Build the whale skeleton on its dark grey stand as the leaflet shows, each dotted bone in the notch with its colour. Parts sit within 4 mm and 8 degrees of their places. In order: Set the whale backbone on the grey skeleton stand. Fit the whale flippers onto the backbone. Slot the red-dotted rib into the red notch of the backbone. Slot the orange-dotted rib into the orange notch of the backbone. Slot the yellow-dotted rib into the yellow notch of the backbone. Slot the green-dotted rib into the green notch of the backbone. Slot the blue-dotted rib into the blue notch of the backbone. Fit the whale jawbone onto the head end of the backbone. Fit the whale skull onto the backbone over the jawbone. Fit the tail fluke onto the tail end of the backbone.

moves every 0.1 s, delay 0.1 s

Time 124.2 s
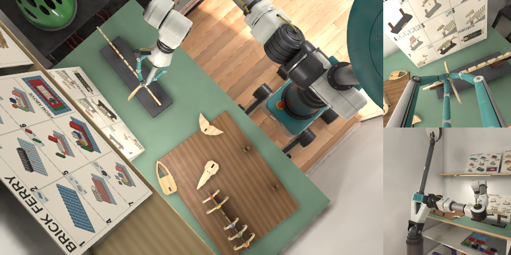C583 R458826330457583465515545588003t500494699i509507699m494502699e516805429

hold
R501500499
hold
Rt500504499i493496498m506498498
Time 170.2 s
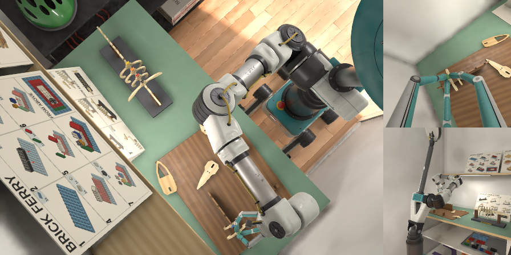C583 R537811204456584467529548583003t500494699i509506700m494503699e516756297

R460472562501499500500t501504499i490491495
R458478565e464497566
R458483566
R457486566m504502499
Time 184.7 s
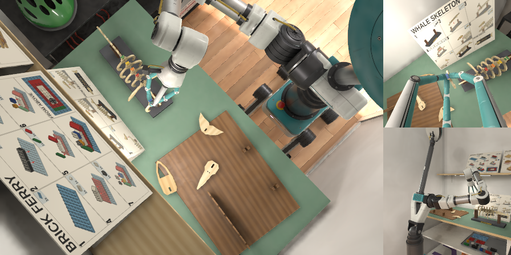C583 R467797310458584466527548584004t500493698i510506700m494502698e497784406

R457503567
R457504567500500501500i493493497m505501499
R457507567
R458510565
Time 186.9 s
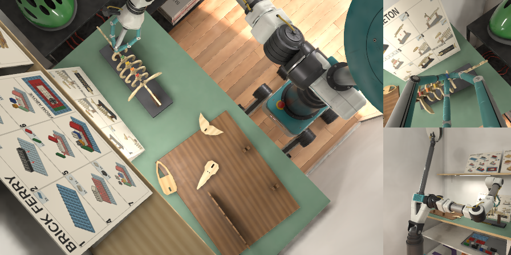C583 R436817357458584465525548584004t500493698i510506700m494502698e520807432

R502500499502501501500
R502501498505501502500
R503503497506501503500
R503503497506501504500i492493496
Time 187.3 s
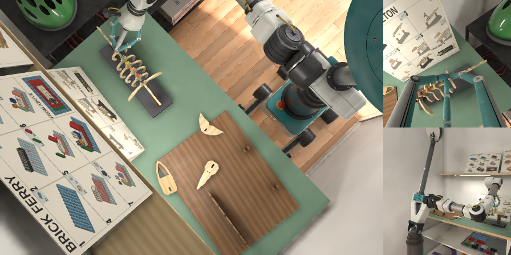C583 R436817357456584469525545586004t500493698i510506700m494502698e520806432

R502506499505501503500
R502507500
R501509500501500500500
R502510500
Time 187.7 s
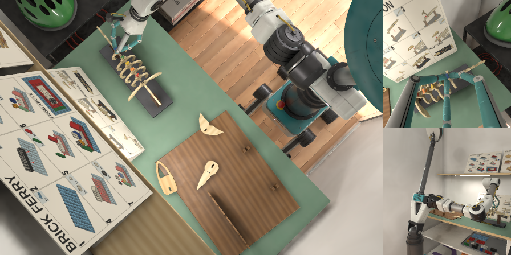C583 R436820357454584473525541588003t500493699i510505700m494502698e520806432

R502510500
R502509500
R501508500
R501507499
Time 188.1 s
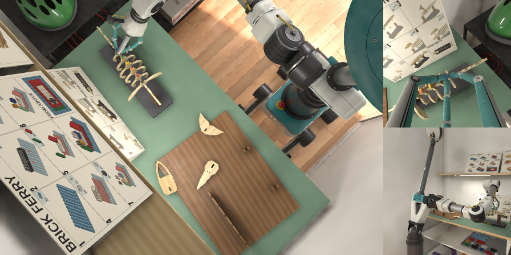C583 R436824357454585473525541588003t500493698i510505700m494502698e521807433

R501506499
R502505500
hold
hold
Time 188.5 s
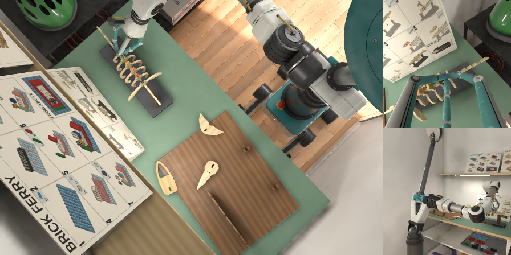C583 R436826357454585473525541588003t500493698i510505700m495502698e522807434

hold
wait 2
Rt500502499i496497498m502500499
Rt500501500i499500500m500500501
Rt500499500i501500500m499501500
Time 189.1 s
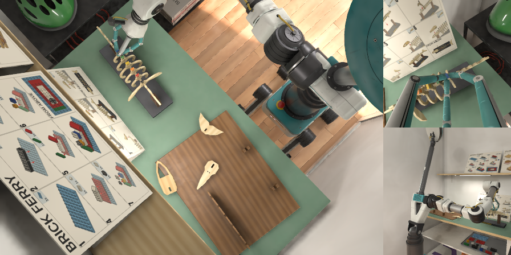C583 R436826357454585473525541588004t500493698i511505700m495502698e523808434

Rt500498500i501501500m499501500
Rt500497500i502501500m498501500
Rt500497500i502501500m497502500
Rt500494501i503502500m495504501
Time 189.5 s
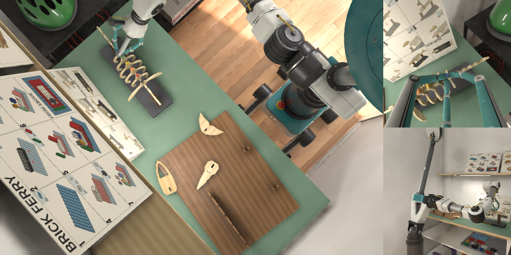C583 R436826357454585473525541588008t500491699i513506700m493503698e523808434

Ri501501500m495504501
Rt500496501i500501500m496503501
Rt500498500
R501494500
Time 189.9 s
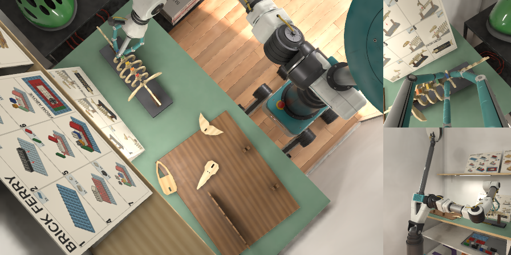C583 R436826357454585473525541588019t500484700i515508700m487507699e523808434

R501485500
R502473498m499501500
R503461497501498501500
R505456491502496502500t500495500i504503500m495503500
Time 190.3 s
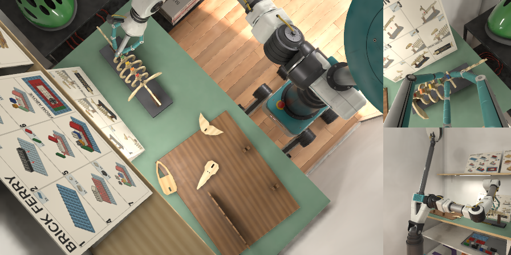C583 R436821357454584473525542588020t500484699i514508700m486508699e521807433

R509455482504493503500t500489500i509506500m490505500
R517462468506490506500t500485500i513508499m487508500
R525472454507487509500t500484500i515508499m486508500
R533485443509484512500t500484500i515508500m485509500
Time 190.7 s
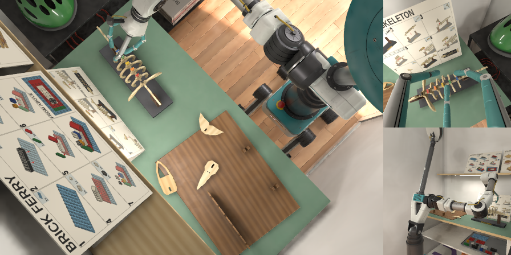C583 R439807350452584473515538591048t500469700i526515699m474515699e514802428

R538498436511481513500t500489500
R541509432513478513500i505503500e483486481
R541516432515476512500e481483476
R539520434518474510500
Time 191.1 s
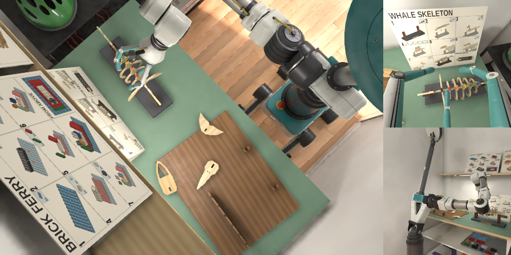C583 R451807327446580473488525596075t500456700i538522699m462522699e507797421

R536523437520473507500
R532525439522472503500
R530524442522472499500
R527524445522472496500e476472448
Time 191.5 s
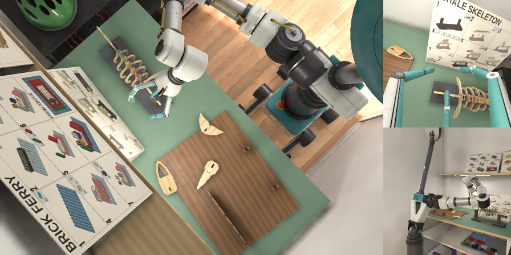C583 R463815306448582475456500590076t500456700i538522699m462522699e497790407

R525524446522473493500
R522524448521473490500
R521525447520473487500
R518528446519474485500
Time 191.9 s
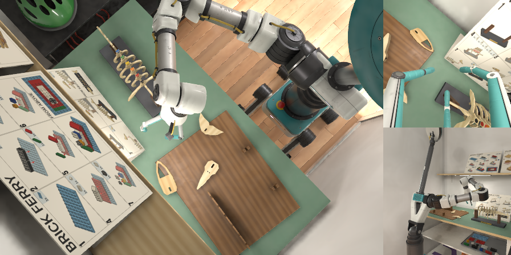C583 R472825287463592484429484568076t500456700i538522699m462522699e489781386

R516529444517475483500
R514531442516475481500
R511533439514476478500e496511420
R508534438512478478500
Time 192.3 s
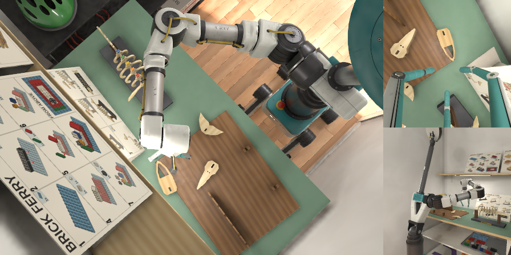C583 R478836268488599497409490540076t500456700i538522699m462522699e484781361

R504533440510480480500
R500529446507484484500
R495524455504487488500
R492518465502491492500
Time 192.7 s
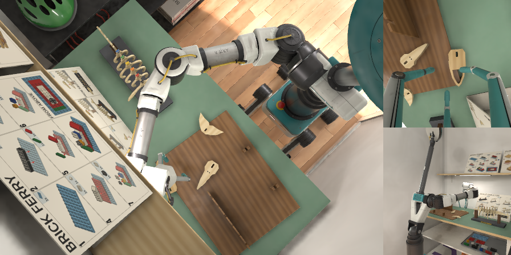C583 R480846251509599508402507520076t500456700i538522699m462522699e485786333

R490512474501494496500
R493507482
R496503491
hold
